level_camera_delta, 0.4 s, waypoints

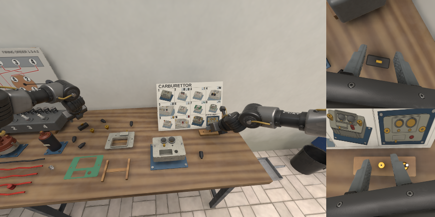R 294 571 511, -17 81 57, 96 0 28, 36. L -540 531 558, -48 81 34, 58 0 82, 50. Base. Camera 1475, 0 63 77, 100 0 0

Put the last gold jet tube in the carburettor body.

R500500500500500500464 L500500500500500500500 B500500500
